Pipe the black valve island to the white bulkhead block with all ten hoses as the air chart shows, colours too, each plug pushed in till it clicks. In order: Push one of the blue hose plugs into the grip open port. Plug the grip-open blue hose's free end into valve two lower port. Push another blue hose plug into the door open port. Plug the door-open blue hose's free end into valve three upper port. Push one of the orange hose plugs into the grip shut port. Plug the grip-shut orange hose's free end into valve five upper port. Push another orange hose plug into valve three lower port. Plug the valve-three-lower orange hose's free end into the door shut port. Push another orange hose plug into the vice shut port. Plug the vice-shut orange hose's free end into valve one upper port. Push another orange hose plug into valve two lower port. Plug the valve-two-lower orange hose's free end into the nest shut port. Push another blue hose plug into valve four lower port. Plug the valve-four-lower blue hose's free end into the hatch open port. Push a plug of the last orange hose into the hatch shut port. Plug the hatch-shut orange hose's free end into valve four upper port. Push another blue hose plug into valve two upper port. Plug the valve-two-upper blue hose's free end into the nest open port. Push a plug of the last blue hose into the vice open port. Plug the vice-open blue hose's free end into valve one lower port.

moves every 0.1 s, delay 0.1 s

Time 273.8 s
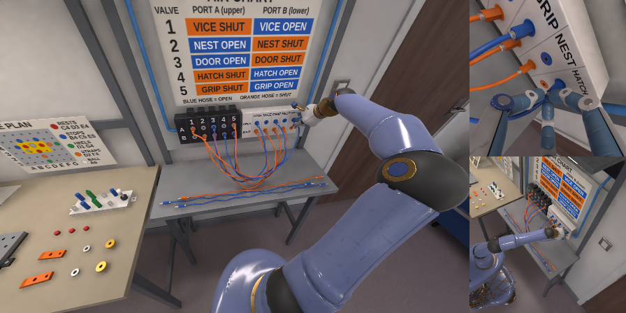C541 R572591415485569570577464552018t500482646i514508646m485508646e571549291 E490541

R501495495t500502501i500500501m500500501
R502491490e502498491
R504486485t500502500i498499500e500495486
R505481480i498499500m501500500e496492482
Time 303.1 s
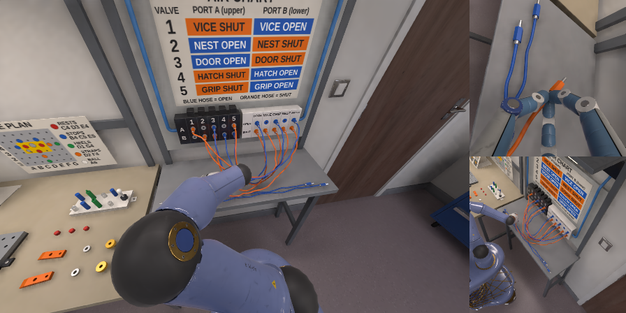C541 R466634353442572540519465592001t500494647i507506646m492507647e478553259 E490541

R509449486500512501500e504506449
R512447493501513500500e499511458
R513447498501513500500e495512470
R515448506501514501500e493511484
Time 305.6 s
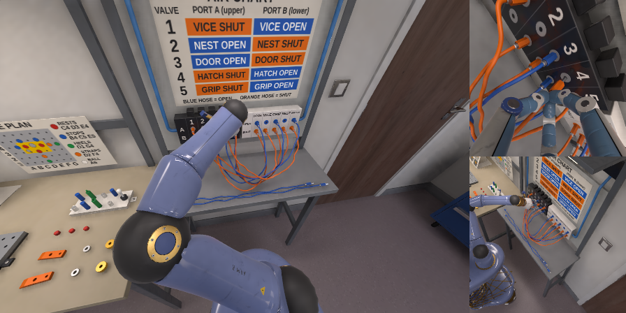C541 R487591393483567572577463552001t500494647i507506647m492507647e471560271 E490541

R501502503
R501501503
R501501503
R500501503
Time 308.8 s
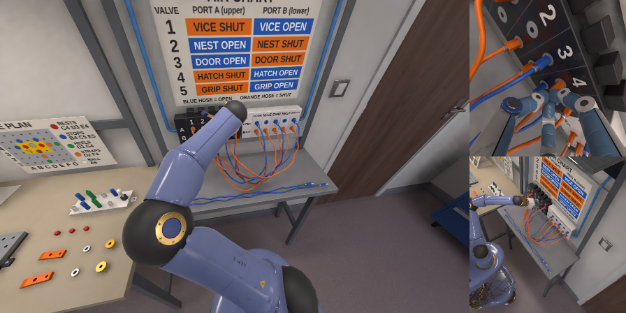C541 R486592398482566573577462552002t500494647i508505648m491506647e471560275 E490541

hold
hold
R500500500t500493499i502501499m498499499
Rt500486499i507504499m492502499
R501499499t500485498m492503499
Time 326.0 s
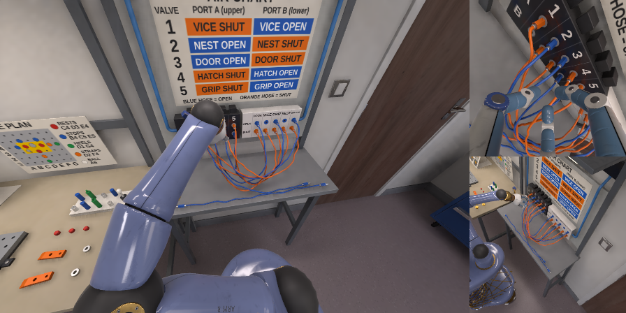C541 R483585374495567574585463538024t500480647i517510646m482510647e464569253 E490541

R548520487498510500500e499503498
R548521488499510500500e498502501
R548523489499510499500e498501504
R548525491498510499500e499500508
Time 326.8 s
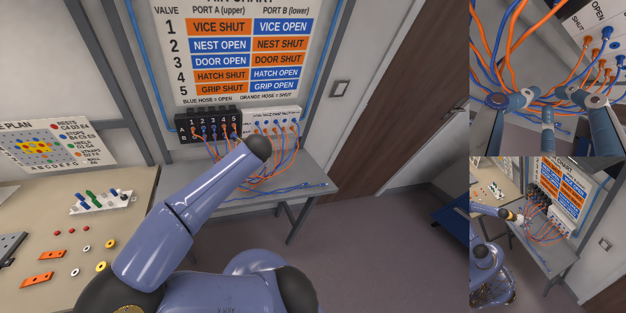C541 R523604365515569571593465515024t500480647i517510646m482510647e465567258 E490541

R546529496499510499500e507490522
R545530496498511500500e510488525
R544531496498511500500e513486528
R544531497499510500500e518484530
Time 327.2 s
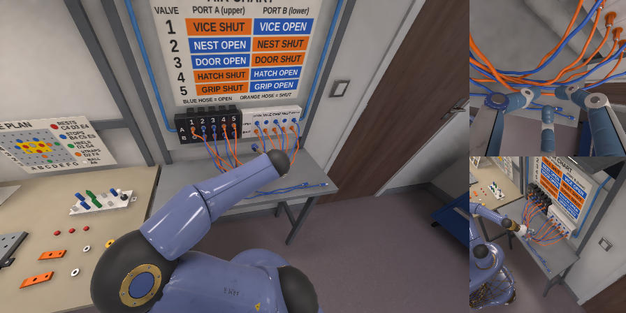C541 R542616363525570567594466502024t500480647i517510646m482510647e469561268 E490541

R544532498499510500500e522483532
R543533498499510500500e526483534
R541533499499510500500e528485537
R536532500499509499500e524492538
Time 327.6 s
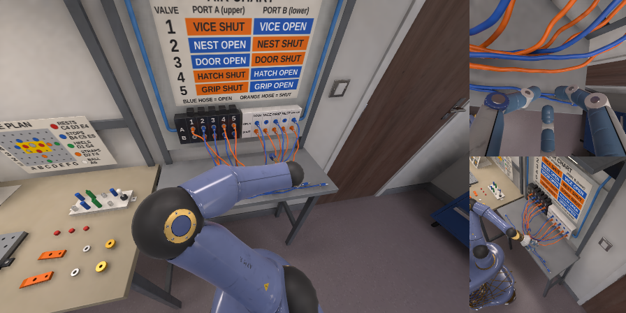C541 R561630363533572561593466489024t500480647i517510646m482510647e480554282 E490541

R529529501499508499500e516502539
R520525503499506500500
R513519504500505500500
R506511502
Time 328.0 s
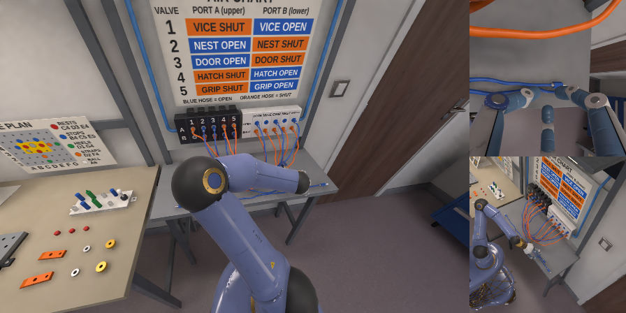C541 R572642363539572557592466480024t500480647i517510646m482510647e484556297 E490541

hold
hold
hold
R505501504t500501500i499500500m501499500
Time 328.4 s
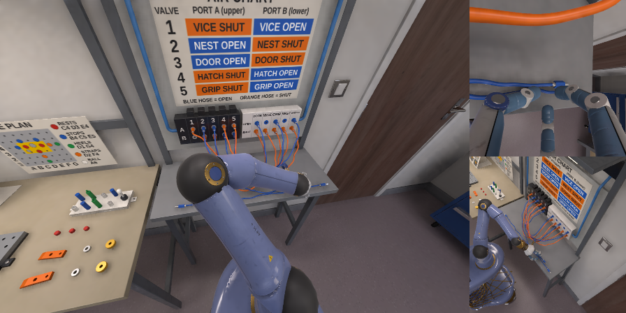C541 R573644364541572556591465479024t500480647i517510646m482510647e484557298 E490541

R510501508500501500500
R514502510
R514502510500502500500
R515502511
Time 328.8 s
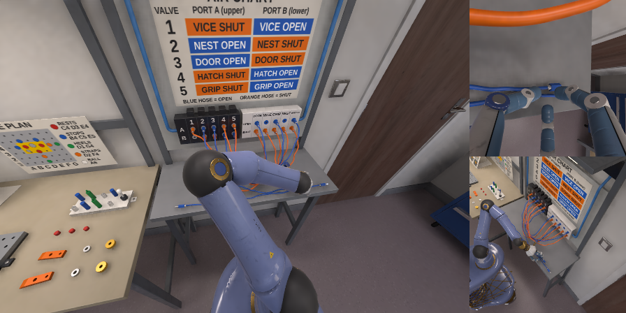C541 R577645367541572556591465478022t500481647i516510646m483509647e487559304 E490541

R514502511500501500500
R512504509500501500500
R509506509
R504507511
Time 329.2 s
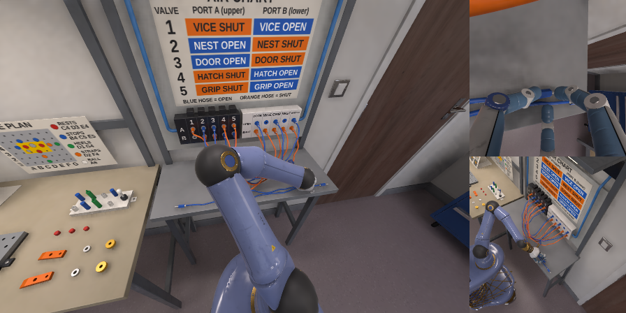C541 R582646371542572555591465476022t500481647i516510646m483509647e490561311 E490541

R499505514
R496503515
R495501516
R496499514
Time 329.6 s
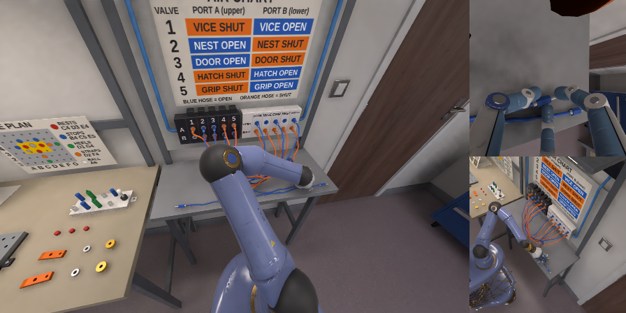C541 R582648377542572555591465476022t500481647i516510646m483509647e491563313 E490541

R497499511
R498499507
hold
hold
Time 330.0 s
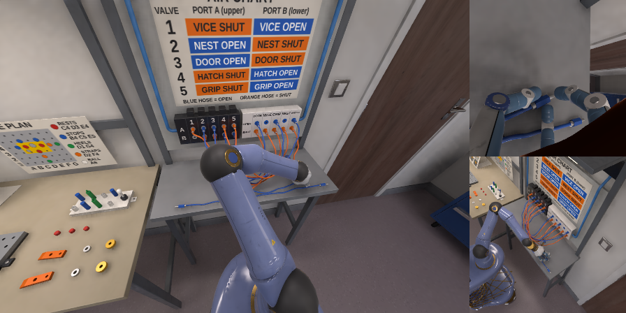C541 R581648381542572555591465476022t500481647i516510646m483509647e491563314 E490541

hold
R496500497500498500500
R493500494500495500500
R490500491500493500500
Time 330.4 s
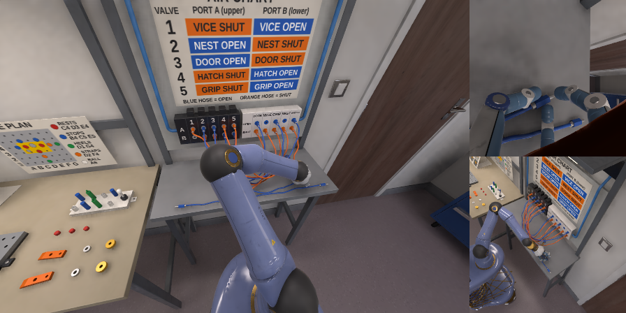C541 R580648380541572555591465478022t500481647i516510646m483509647e490563313 E490541

R490501492500492500500
R492504494
R496508497500497500500
R498508499
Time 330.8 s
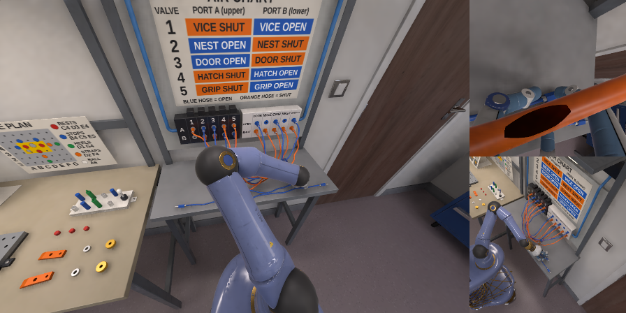C541 R576649377537572559593465485022t500481647i516510646m483509647e488564313 E490541

R500507499
hold
hold
hold
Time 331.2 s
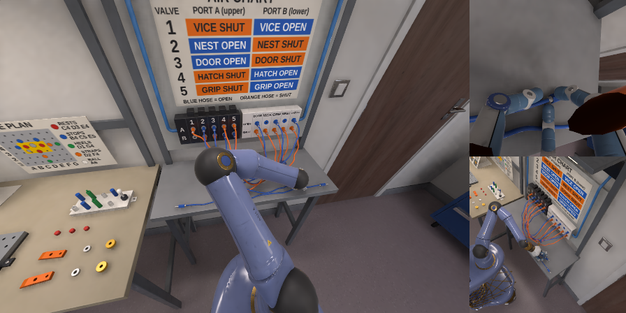C541 R576651377536572560593465486019t500484645i516510646m485510646e487566314 E490541

Rt500502501i496497500m503497500
hold
Rt500502501i496497500m503497500
Rt500502501i496497500m503497500
Rt500502501i496498500m503497500
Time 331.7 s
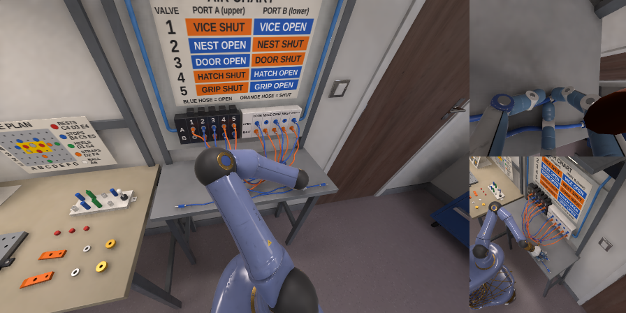C541 R576651377536572559593465486010t500488645i512507647m488508646e487566314 E490541

Rt500503501i495498500m503497500
Rt500503501i495498500m504496500
Rt500504501i499500500m504495500
Rt500500499m505494499
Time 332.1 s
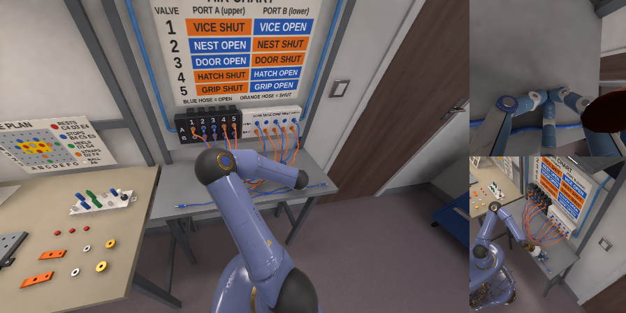C541 R576651377536572559593465486006t500491647i509506648m490508648e487566314 E490541

Rt500499499i500500499m507494498
Rt500501499i499499499m503495498
Rt500512495i487492492m514490490
Rt500521488i476486482m525484479
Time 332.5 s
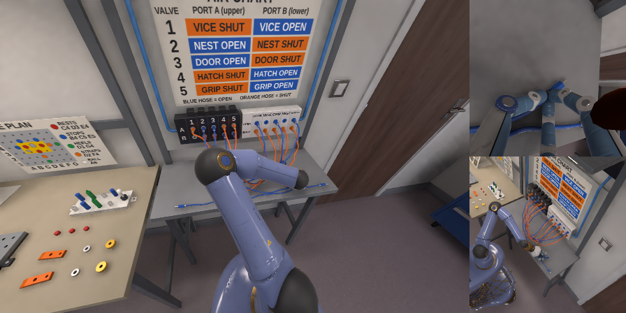C541 R576651377536572559593465486001t500491646i507504646m493506648e487566314 E490541

Rt500526483i472484475m531480471
R501499500t500521487i477486482m527482478
R501495500t500520488i481489485m525483479
R500489499e505487490
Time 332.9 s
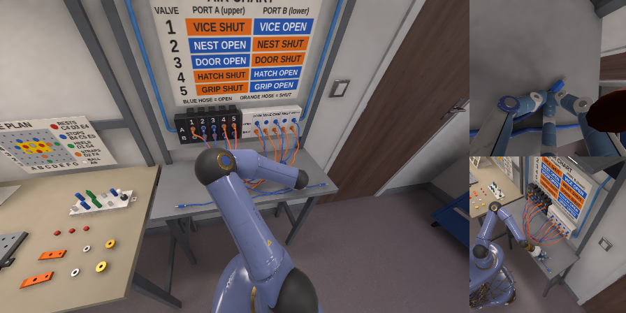C541 R576651377536572559593465486000t500492646i503502644m493506647e487565313 E490541

R498484498t500515492i487492491m519487486
R499485497t500512494i489494493m516488489
R500492498m516488488
hold
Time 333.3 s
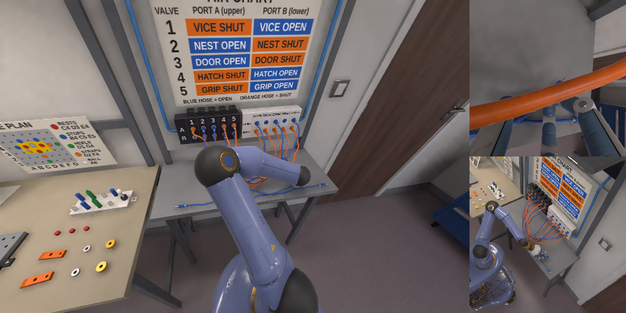C541 R575645376536572559593465486000t500492647i503503644m493507648e489560308 E490541

Rt500513493
hold
Ri498498499
Ri504501502
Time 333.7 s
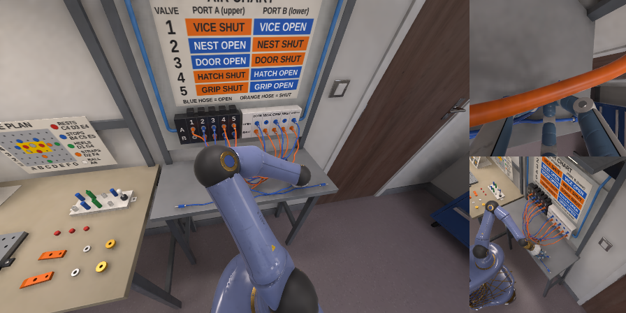C541 R576645376536572559593465486000t500492646i503503644m493507648e489560308 E490541

hold
Ri503501502
hold
Ri503501502
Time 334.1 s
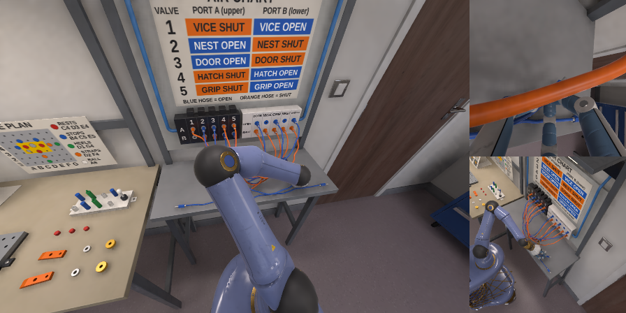C541 R576645376536572559593465486000t500493646i505504645m493507648e489560308 E490541

Ri505501503
Ri507502504
hold
Ri508502504
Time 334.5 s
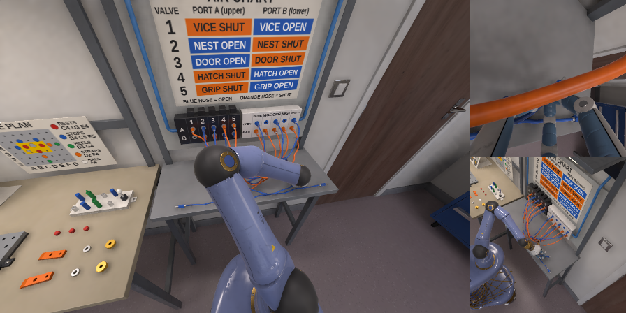C541 R576645376536572559593465486000t500493646i506504646m493507648e489560308 E490541

Ri509503504
Ri510503505
Ri511504505
Ri511505505
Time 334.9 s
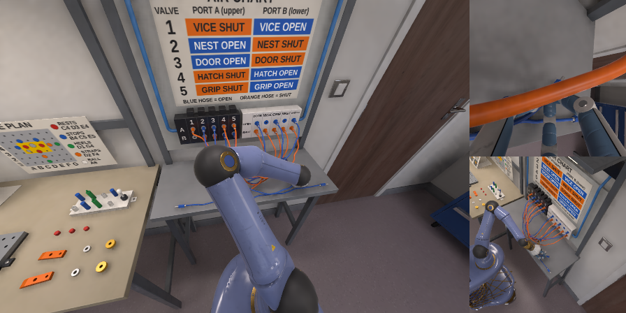C541 R576645376536572559593465486003t500493646i511505649m493508648e489560308 E490541

Ri504503501
Ri500502498
Ri493499496
Ri494498497
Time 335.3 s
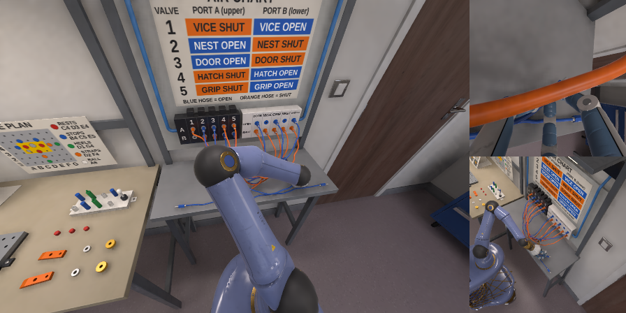C541 R576645376536572559593465486004t500494646i511507648m493508648e489560308 E490541

Ri494497498
Ri495497499
Ri497497499
Ri496496498
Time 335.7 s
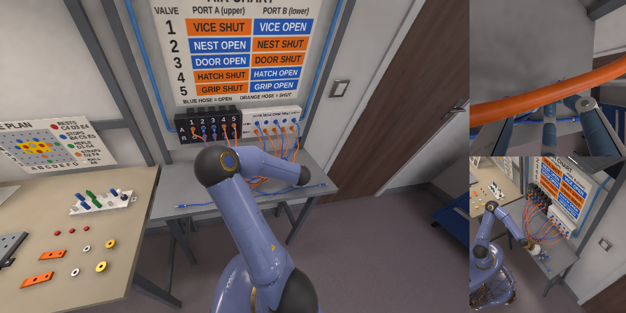C541 R576645376536572559593465486001t500493646i508505647m493508648e489560308 E490541

Ri495496498
Ri494495497
Ri497498498
Ri498499499
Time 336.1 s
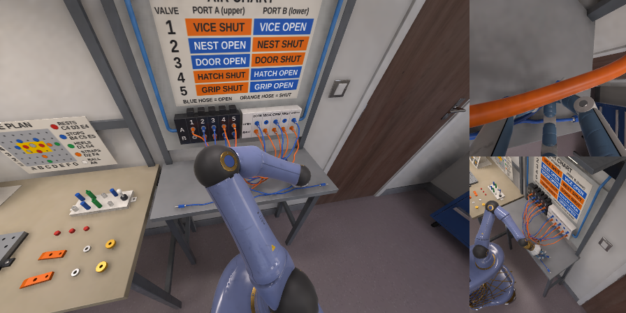C541 R576645376536572559593465486001t500493646i508504647m493508648e489560308 E490541

R502499500i499500499
R512499500
R524499500
R537500500
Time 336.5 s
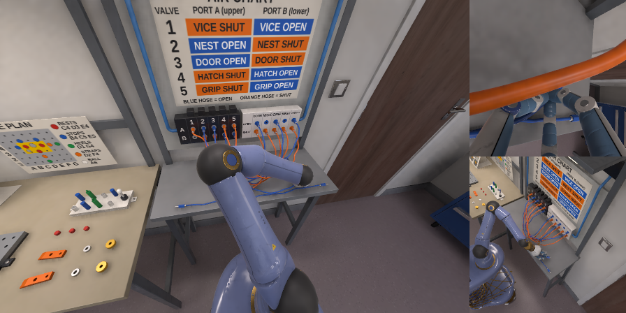C541 R580645376536572559593465486001t500493646i508505647m493508648e492560311 E490541

R541496499500499500500
R534480499501495500500
R521463499502490500500
R508451499502488500500
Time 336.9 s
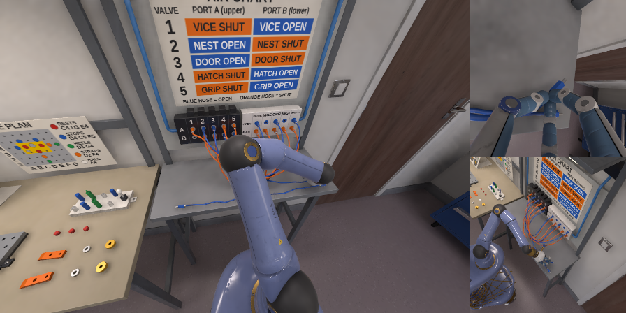C541 R593638376531572562594466492001t500493646i508505647m493508648e504557315 E490541

R499447501501488500500
R493445502501488499500e503481472
R490445504501488499500e500486477
R487446506502488500500e500489480
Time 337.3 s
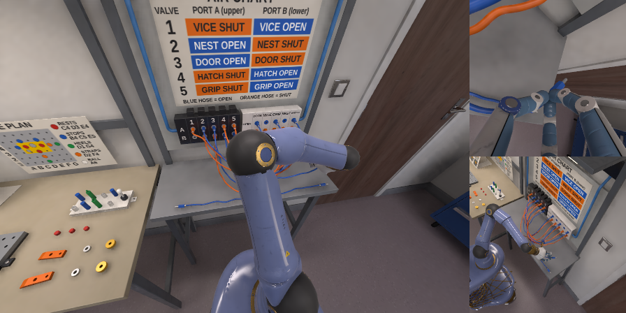C541 R591615377521571568593465508001t500493646i508505647m493508648e506548304 E490541

R485448508502487500500e502491483
R481450511502486500500e503492485
R477452515501486500500e504493488
R471458521501485500500e504494491
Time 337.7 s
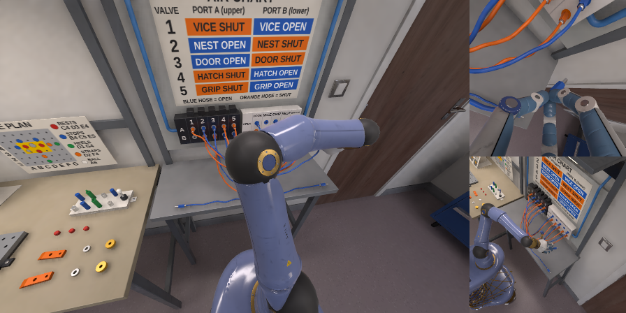C541 R583594381508569572590464525001t500493646i508505647m493508648e507545298 E490541

R466467526502485500500e505496495
R463481533502486500500i497498499e504499501
R463494536502487500500i498498499e503502506
R469505534502489500500i498499499e503504511
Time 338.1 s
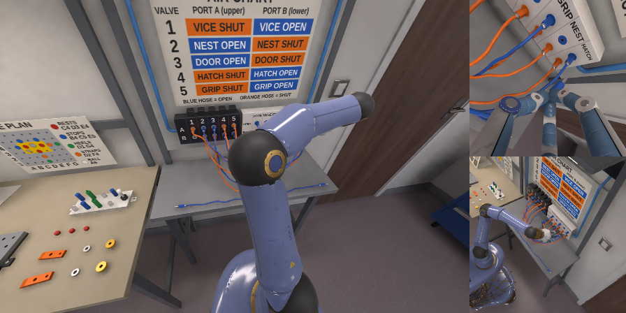C541 R567586396493568573582463543001t500493646i508505647m493507648e508545298 E490541

R477510529502491501500e503506513
R486509522502494501500i497498498
R493506516501496500500i495497497
R497503508i494497497
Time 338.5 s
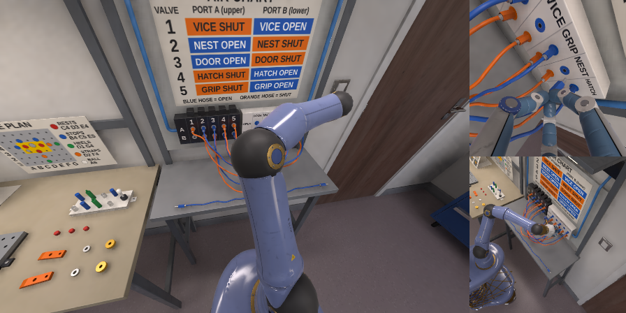C541 R561589403487567573579463549001t500493646i508505647m493507648e509547303 E490541

R499501503i497498498
hold
Ri496497498
Ri495497498
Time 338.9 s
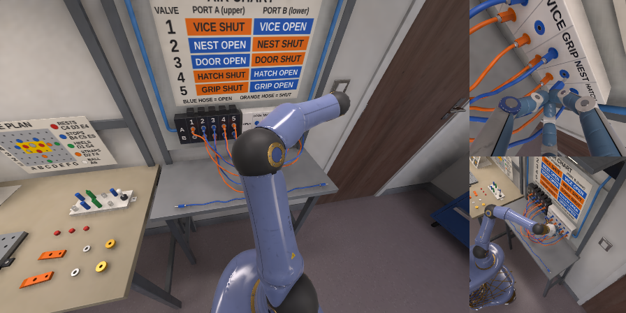C541 R561589404486567573579463549001t500493646i508505647m493507648e509547304 E490541

R500500501i494496498
R498503504500497500500
R497505507500495500500i493495497
R499505506i493495496
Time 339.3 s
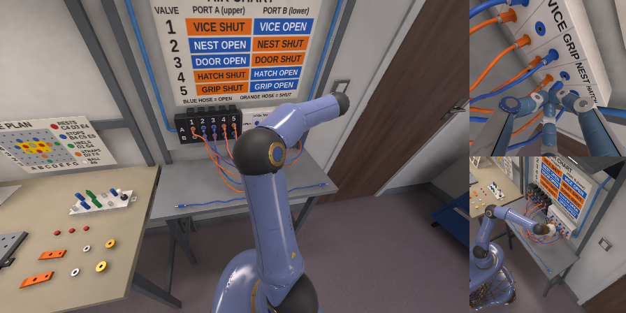C541 R560591406484567572577463552000t500493646i507504647m493507648e510548305 E490541

R501503504i493495495
R501502503i494495495
R501502503i495496495
R501502503
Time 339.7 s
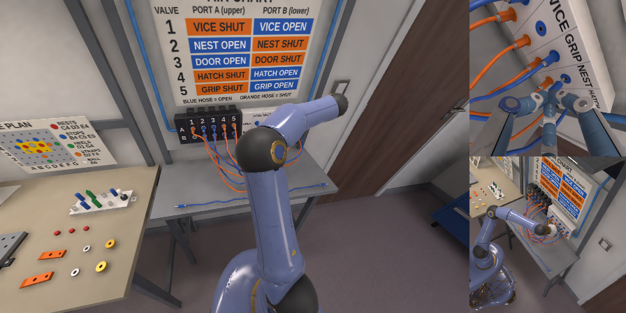C541 R560592407483567572577463552000t500493646i507503646m493507648e511549307 E490541

R501501503i496498496
R501501503i498499499
R500500503i499500500
R499499503i499500501
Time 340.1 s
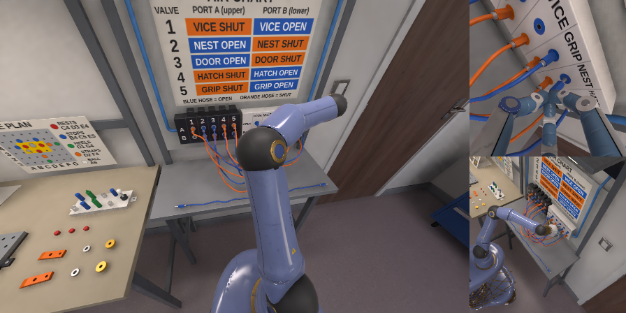C541 R561592409483567572577463552001t500493646i508505646m493507648e511549308 E490541

R499499503
Ri499499500
hold
hold
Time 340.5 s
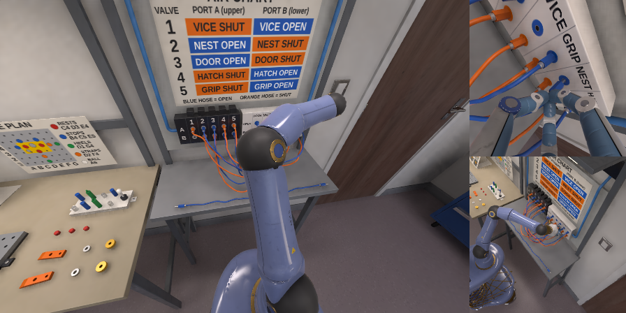C541 R560592409483567572577463552001t500493646i508505647m493507648e511549309 E490541

hold
R499500505
R499499509
R498500512
R497500513
R496500514i499499500
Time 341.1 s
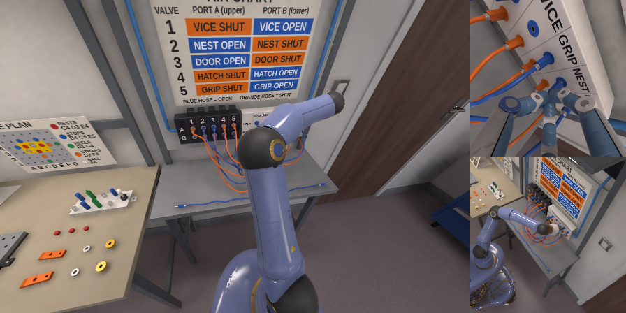C541 R560592412483568572577463552001t500493646i507505647m493507648e512551311 E490541

R496501516i500499500
R496501514i501500501
Ri503502502
R497502505i506504504
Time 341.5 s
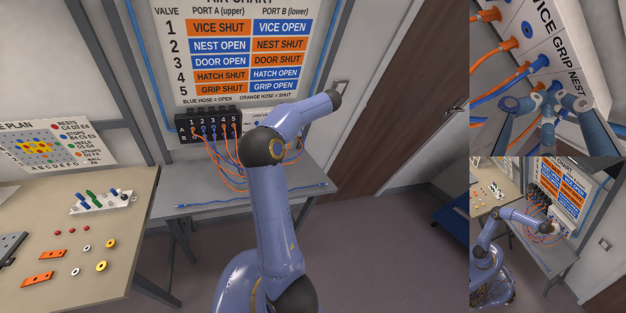C541 R560592415484568572577463552000t500493646i504502645m491504647e512552313 E490541

R498502499i508506505
R499502496i509507505
R499501495i501501500
R500500496i501499500
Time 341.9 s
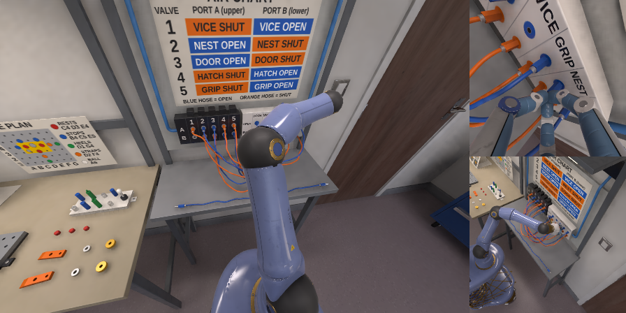C541 R560592412483567572577463552001t500493646i507505647m491505647e511551310 E490541

Ri500497499
Ri500498499
hold
Rt500496500i501500500m500501499
R500499499t500489500i506503500m494504499
R500499500t500486500i507504500m493505498
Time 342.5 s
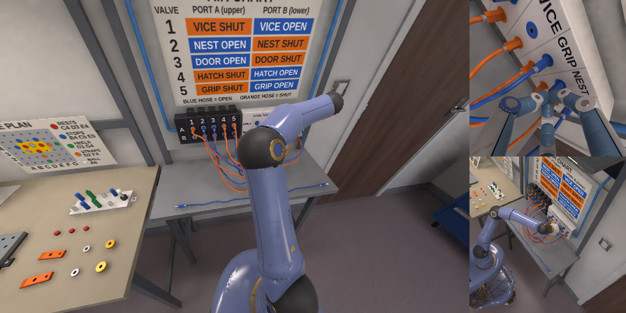C541 R560592412483567572577463552004t500492646i508505647m489506648e512551310 E490541

R500499499t500488500m493504498
R501499499t500497500m497501500
R501496495t500502500m500500501
R502492491
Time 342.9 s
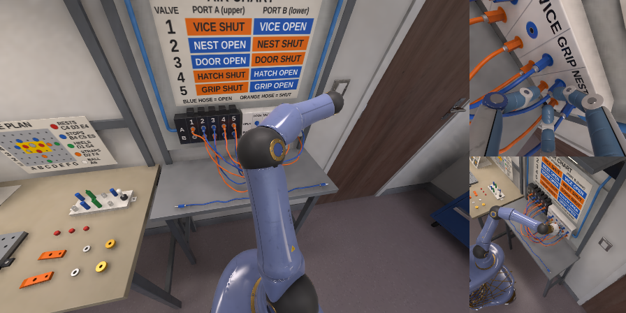C541 R560592412483567572577463552022t500480646i515509647m483510646e512550310 E490541

R503487484
R505483479
R505482480
R504486485
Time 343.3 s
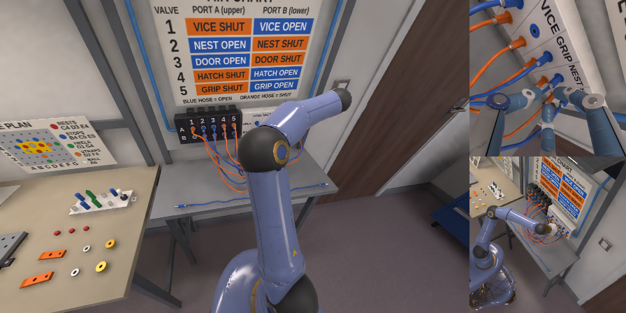C541 R562586405483567572577463552019t500482646i515509647m485509647e512546304 E490541

R502492492
hold
hold
hold
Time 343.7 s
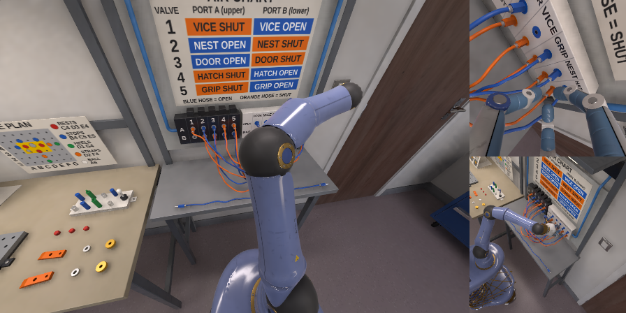C541 R562583402483567572577463552019t500482646i515509647m485509647e512545302 E490541

R503499491500504500500t500499500i501500500m499500500
R507500482499508501500
R510505475499511501500
R513512473499513500500e480500487
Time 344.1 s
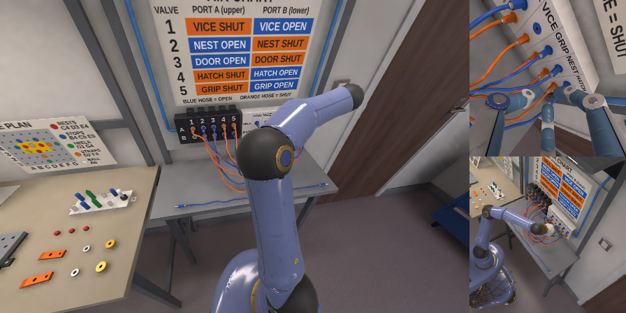C541 R564583397488567573581464547021t500481646i516509647m484509647e509544297 E490541

R514520472498516500500
R515525472498518500500
R515529474498518500500
R515531476498518500500e475513505
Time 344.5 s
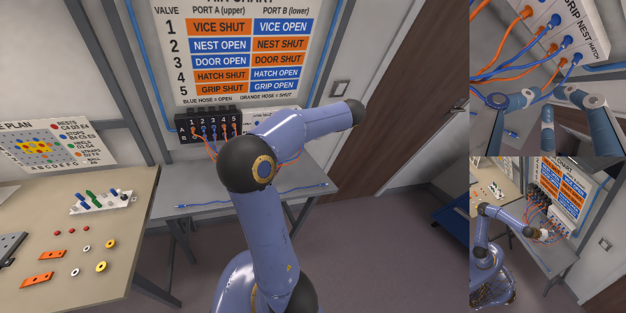C541 R571591385505568573589464527021t500481646i516509647m484509647e499546294 E490541

R515533479498518500500e476515509
R514536481498518500500e479516510
R514538481498518501500e482516511
R514539482498518501500e484516513
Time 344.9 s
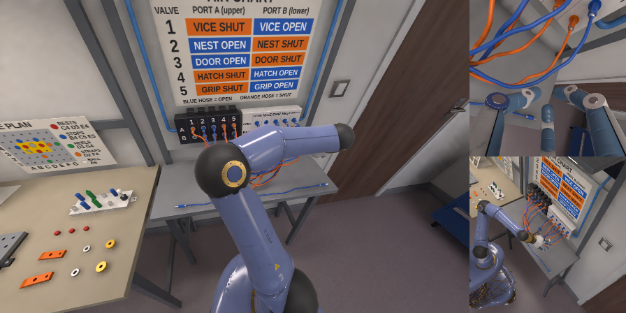C541 R578606376523569568594465505021t500481646i516509647m484509647e491552298 E490541

R515541484498518500500e487516515
R515543485498518500500e489517518
R515544485498518500500e492519520
R515544486498518500500e494520522
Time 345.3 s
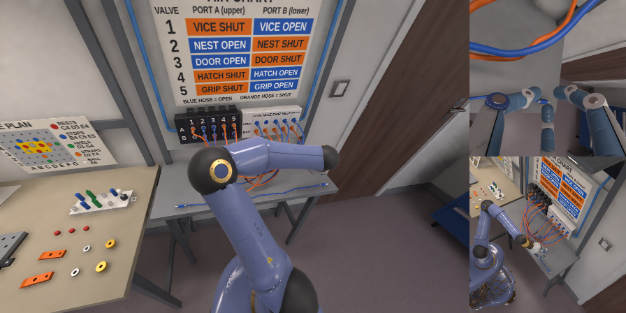C541 R585623369538571559592466481021t500481646i516509647m484509647e487559305 E490541

R514541489498516500500e497520523
R512536492499514500500e498519522
R509528496499510500500e499517519
R506521499499508500500
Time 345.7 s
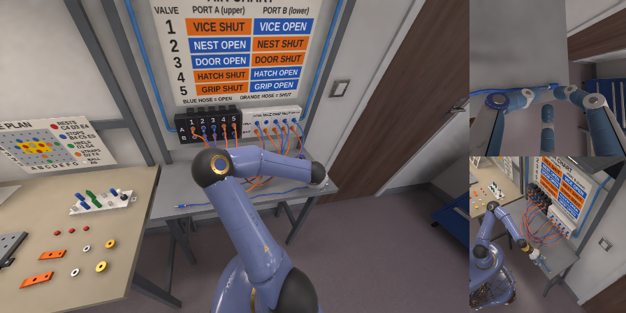C541 R591640365550572548586466462021t500481646i516509647m484509647e486567314 E490541

R503512500
hold
hold
hold
